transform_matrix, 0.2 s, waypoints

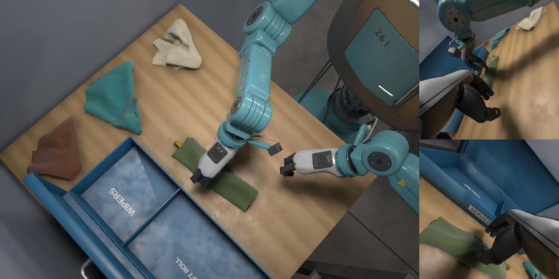R 596 -33 921, -1 0 -100, 99 11 -1, 47, tips 15 16 125, 21 78 125, 4 78 125. L 428 83 953, 0 0 -100, -83 55 0, 31, tips 15 -24 124, 21 -70 125, 4 -70 125. Base. Camera 713 105 1773, -17 -24 -96, -82 57 1
right matrix: -0.107 0.994 -0.011 0.596 0.994 0.107 -0.003 -0.033 -0.002 -0.012 -1.000 0.921; gripper: 0.047; thumb: 0.015 0.016 0.125; index: 0.021 0.078 0.125; middle: 0.004 0.078 0.125
left matrix: -0.555 -0.832 0.005 0.428 -0.832 0.555 0.002 0.083 -0.004 -0.003 -1.000 0.953; gripper: 0.031; thumb: 0.015 -0.024 0.124; index: 0.021 -0.070 0.125; middle: 0.004 -0.070 0.125
base: 0.000 0.000 0.000

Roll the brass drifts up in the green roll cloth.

right matrix: -0.108 0.994 -0.013 0.595 0.994 0.107 -0.004 -0.033 -0.003 -0.014 -1.000 0.924
